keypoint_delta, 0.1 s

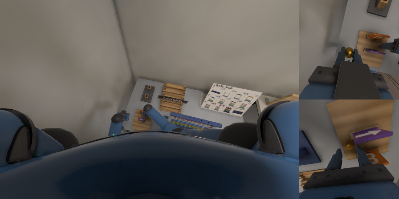R -11 968 272, 0 100 0, -97 0 25, 46. L -211 862 260, 1 91 42, 98 7 -17, 26. Base. Camera 1039, 0 90 43, 100 0 0

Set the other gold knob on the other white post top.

R500518500500500500500500500 L500500500474498505525501495 B500500500
